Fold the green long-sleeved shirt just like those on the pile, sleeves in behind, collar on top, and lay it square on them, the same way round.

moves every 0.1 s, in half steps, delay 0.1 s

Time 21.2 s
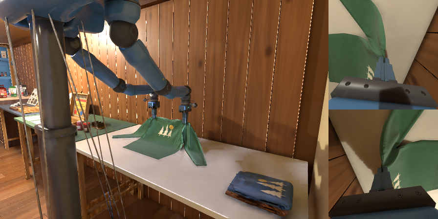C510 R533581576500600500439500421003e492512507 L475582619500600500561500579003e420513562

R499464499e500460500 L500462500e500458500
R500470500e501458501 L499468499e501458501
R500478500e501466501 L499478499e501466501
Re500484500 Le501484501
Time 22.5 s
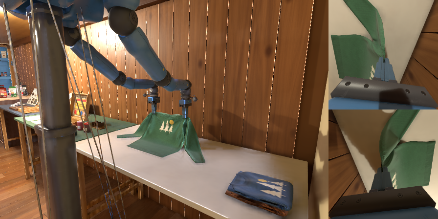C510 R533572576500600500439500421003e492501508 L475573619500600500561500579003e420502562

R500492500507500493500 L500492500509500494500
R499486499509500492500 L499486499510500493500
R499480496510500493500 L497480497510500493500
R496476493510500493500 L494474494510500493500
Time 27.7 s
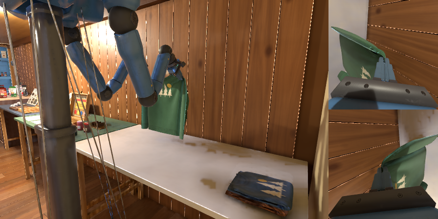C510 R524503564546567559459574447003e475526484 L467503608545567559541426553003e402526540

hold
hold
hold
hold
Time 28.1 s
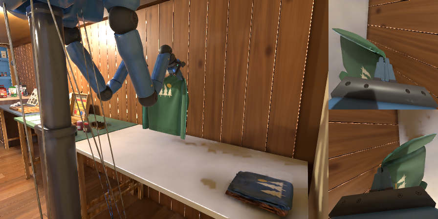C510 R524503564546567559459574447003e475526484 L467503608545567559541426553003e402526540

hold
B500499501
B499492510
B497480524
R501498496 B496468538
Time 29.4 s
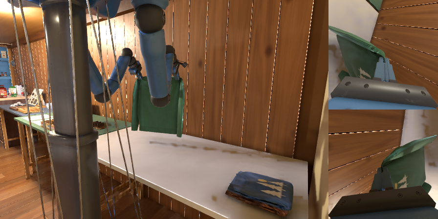C510 R518503572529567568474574439003e490526483 L452503600528567569526426561003e406526518

B500500501
B500498503
B499496504
B499494505
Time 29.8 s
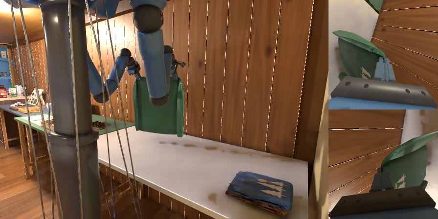C510 R516503574529567568474574438003e490526484 L449503602528567569526426562003e405526518

B499493506
B499494508
B499494509
B499493509
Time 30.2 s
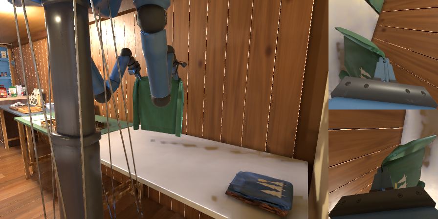C510 R517503573527567569475574438003e491526483 L450503600527567569525426562003e406526517

B499492510
B498491511
B498491511
B498491511
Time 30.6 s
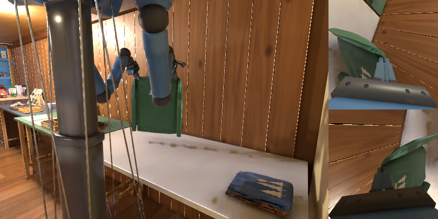C510 R515503575525567570477574437003e493526484 L447503599525567570522426563003e407526514

B499490512
B499490513
B499490513
B498490513
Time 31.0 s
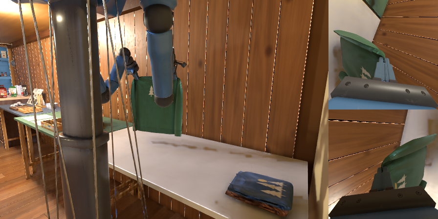C510 R514503576523567571480574436003e495526484 L445503597522567571520426564003e408526511

B498489513
B498489513
B498490512
B498490512
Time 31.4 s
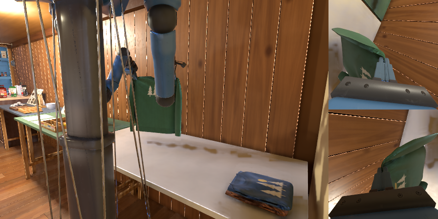C510 R512503577520567572482574436003e498526484 L443503596519567572518426565003e409526508

B499490512
B499491512
B499491511
B499491511
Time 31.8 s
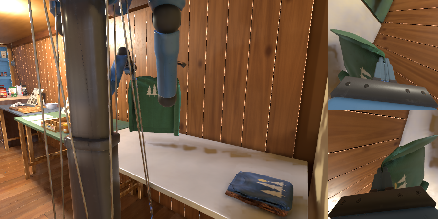C510 R511503578517567572485574435003e500526485 L441503594516567573515426565003e411526505

B499492510
B498493509
B498494508
B499494507
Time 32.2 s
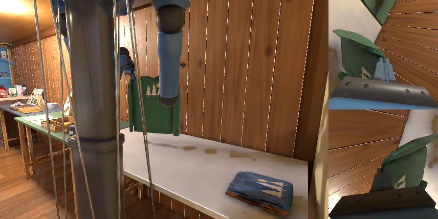C510 R510503579515567573487574434003e501526485 L439503593514567573513426566003e412526503

B500495506
B500496506
B499497505
B499497503
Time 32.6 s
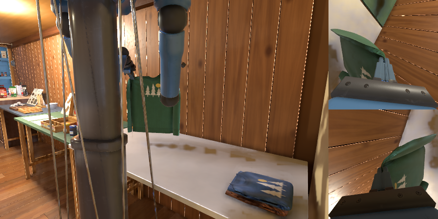C510 R509503579513567573488574434003e503526486 L438503592513567573512426566003e413526502

hold
B500499501
hold
hold
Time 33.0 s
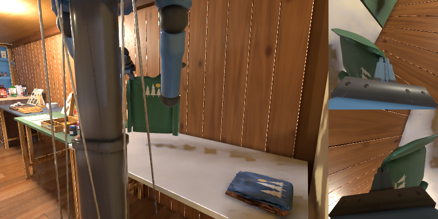C510 R509503579513567573488574434003e503526486 L438503591512567573511426566003e413526501

hold
hold
hold
hold
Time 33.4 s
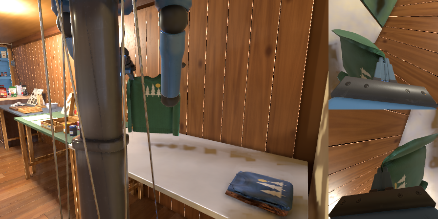C510 R509503579513567573489574434003e503526486 L438503592512567573511426566003e413526501

hold
hold
hold
hold
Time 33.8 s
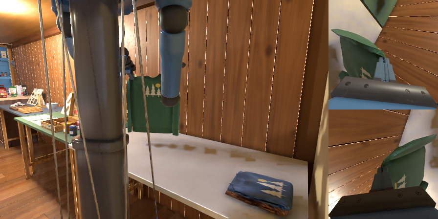C510 R509503579513567573489574434003e503526486 L438503591512567573511426566003e413526501

hold
hold
hold
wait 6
R497498503502494499500 L496498501502494499500
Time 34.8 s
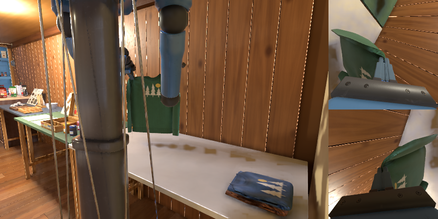C510 R509503579513567573489574434003e503526486 L438503591512567573511426566003e413526501

R492498507504490501500 L492498502504490501500
R487500512504488501500 L489498503504488501500
R480500518504488501500 L484498503504488501500
R476498524504488501500 L479500506504488501500
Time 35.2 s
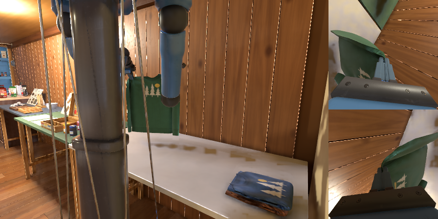C510 R507503581508565575492576435003e504526485 L436503592507565575508424565003e413526500

R471498528504488501500 L475500507504488501500
R464498534504488501500 L471500509504488501500
R461498539504488501500 L467498510504488501500
R461498543504488501500 L466498510504488501500
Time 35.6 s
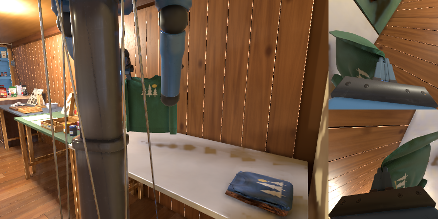C510 R502503586502563577497577437003e503525488 L432503593501563577503423563003e413527499

R457498546504488501500 L464500511504488501500
R454500547504488501500 L460500514504488501500
R452498550504488501500 L458498515504488501500
R449498553504486501500 L456498513504488501500
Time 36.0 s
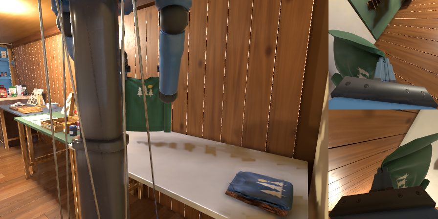C510 R492503598493561579502579439003e500522493 L423503597493561579498420561003e411527499

R447498553506488500500 L456500513504486501500
R447500553506488500500 L456500513504486501500
R446500556504488501500 L456498513504488501500
R448498555504488501500 L454498514504488501500
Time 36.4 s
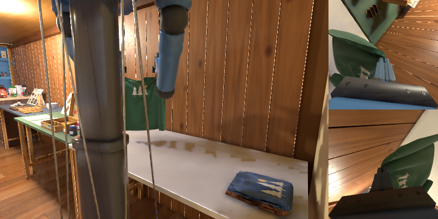C510 R480503610486558580508581442003e497517499 L413503600485558580492419558003e408527500

R446498556504488501500 L454500514504488501500
R446498556504488501500 L454500514504488501500
R450498555504488501500 L456498513504488501500
R450498550504488501500 L458498513504488501500
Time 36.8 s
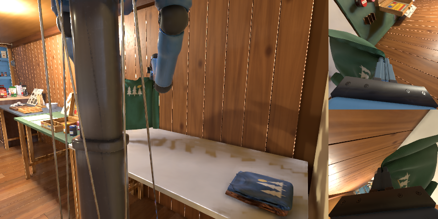C510 R468503623478556580512583445003e493509507 L403503603477556580488417554003e406527500

R450498548504488501500 L460498512504488501500
R454498547506488500500 L462498511504488501500
R457498546506488500500 L464498511506488500500
R460498541504488501500 L465500508504488501500
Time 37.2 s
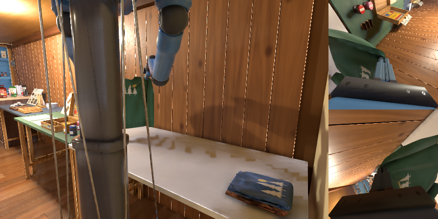C510 R457503634470553579516585449003e490500514 L394503606470553579483415550003e404527502

R463498538504488501500 L467500508504488501500
R466498533504488501500 L471498507504488501500
R471498529504488501500 L475498506504488501500
R476496524504488501500 L478496504504488501500
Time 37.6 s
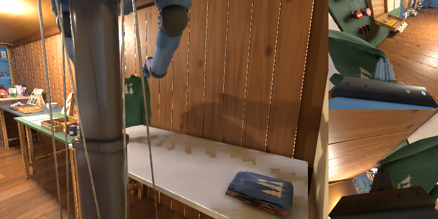C510 R448503643463551578520586454003e487489521 L387503608462550578480414546003e402526503

R480496518504488501500 L482498503504488501500
R487498512504488501500 L488498502504488501500
R493498506504488501500 L494498500504490501500
R496498501 L498498499502494501500
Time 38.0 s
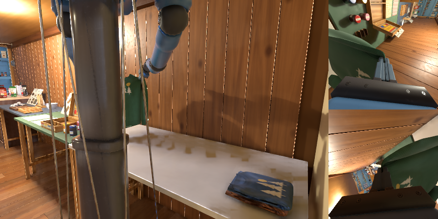C510 R444503648455548576524588458003e487480525 L382503610455548576476412541003e402526503

R499498498502498499500 L499498498
R499498498
hold
hold
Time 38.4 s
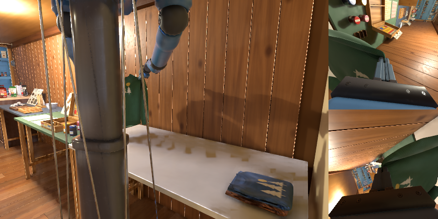C510 R443503648453547575525588460003e487479526 L382503610453547575476412540003e403526503

hold
hold
hold
hold
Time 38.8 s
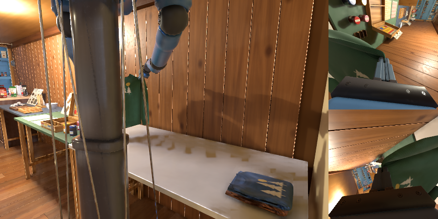C510 R443503648453547575525588460003e487478526 L382503610453547575476412540003e403526504

hold
hold
hold
hold
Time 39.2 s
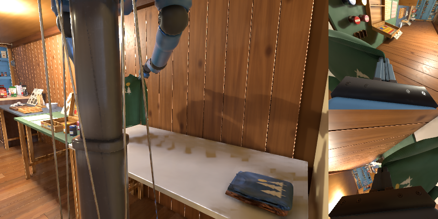C510 R443503648453547575525588460003e487478526 L382503610453547575476412540003e403526504

hold
hold
hold
hold
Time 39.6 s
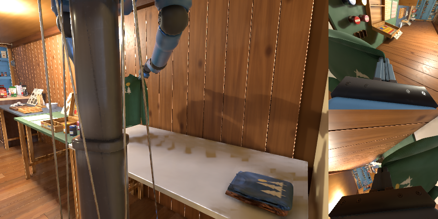C510 R443503648453547575525588460003e487478526 L382503610453547575476412540003e403526504

hold
hold
hold
hold
hold
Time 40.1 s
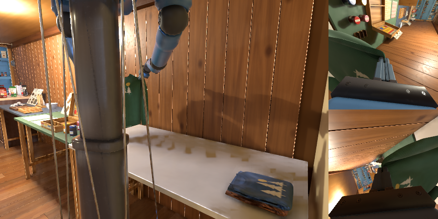C510 R443503648453547575525588460003e487478526 L382503610453547575476412540003e403526504

hold
hold
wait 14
R501502498 L501502496499498498500
R505508494499500498500 L502508493
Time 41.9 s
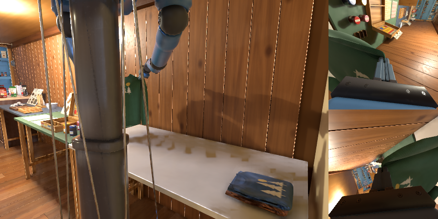C510 R443503648453547575525588460003e487478526 L382503610453547575476412540003e403526504

R505514490498500499500 L505514490499500498500
R507516488 L507518488499500498500
R510520484498500499500 L508522485498500499500
R512524484 L510524484498500499500
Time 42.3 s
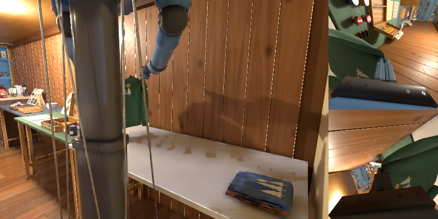C510 R444506646453548574525588459003e488482524 L383506608453548574474412541003e403527501

R510524484499500498500 L512522484
R511524482 L511522482499500498500
R513520480498500499500 L511520480497498497500
R513518480 L510520478
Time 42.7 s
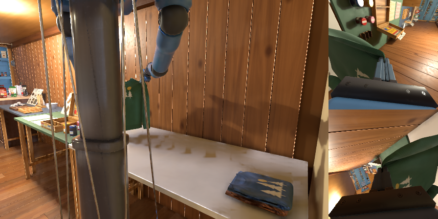C510 R447512643454550574526587458003e489489521 L385512604454550574473413542003e403529497

R514516477498500499500 L514518477498500499500
R515518475497500497500 L515516475498500499500
R517516472 L517516472498500499500
R519518471498498499500 L518518470497500497500
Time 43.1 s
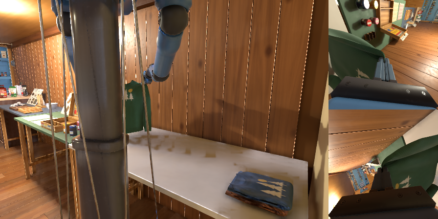C510 R450516638455552572527585456003e491496517 L388516599454552572472415544003e404531492

R518518470498498499500 L520518469
R519516467498500499500 L520516469498500499500
R521518466497500497500 L519518467498500499500
R519518467 L519518467498500499500
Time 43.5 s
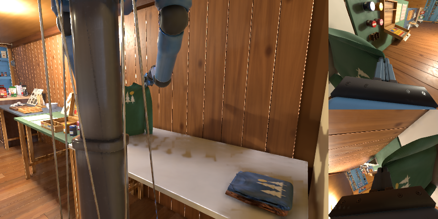C510 R454520631455554571528584454003e493504512 L393520593455554571471416546003e404533486

R519520467498500499500 L519520467498500499500
R519520467498500499500 L519520467497500497500
R520520469498500499500 L519520467497498497500
R520524469497500497500 L519522467
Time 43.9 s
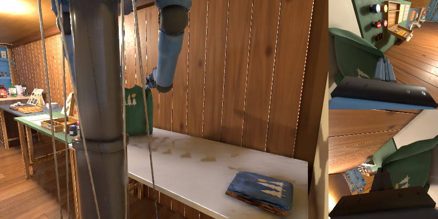C510 R458525624456556570530583453003e495511506 L397525586456556570470417547003e404534480

R520526469497500497500 L519524467498500499500
R519528467498500499500 L521528466495500497500
R521530465498500499500 L521532465
R523534464497500497500 L521534465498500499500
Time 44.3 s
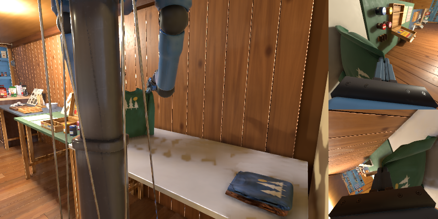C510 R463530617457558569531581451003e498516499 L402530578457559569468419549003e403536473

R524538461497500497500 L524538461497500497500
R523540460495500497500 L523540460495500497500
R525542459 L525544459495500497500
R525544459498500499500 L525546459
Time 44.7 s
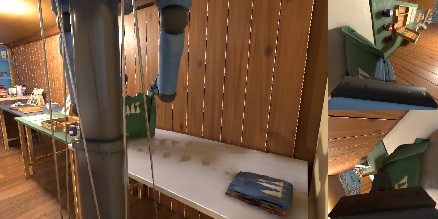C510 R468539608458561567532579448003e500522492 L407539570458561567467421551003e400537465

R527548458497500497500 L527548458497500497500
R527548458497500497500 L527548457495500497500
R527550458497500497500 L525548457
R527550457495500497500 L527550457497500497500
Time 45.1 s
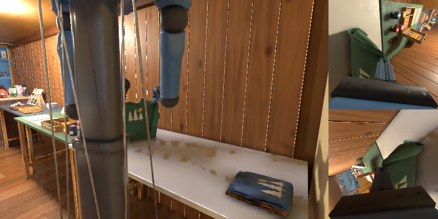C510 R474549599459563566534578447003e502528482 L413549561459563565466423553003e396537458

R527550457 L527552458497500497500
R527550458498500499500 L525550459495500497500
R525552459497500497500 L525550459495500497500
R525550459495500497500 L525550459497500497500
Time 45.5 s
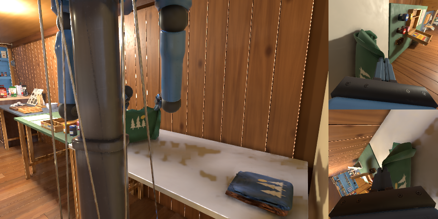C510 R480561590460565564534576445003e504532473 L419561551459565564465424555003e392536453

R523548460495500497500 L523550460497500497500
R524548461 L524548461495500497500
R525546463497500497500 L525546463495500497500
R521544465495500497500 L523544464495500497500
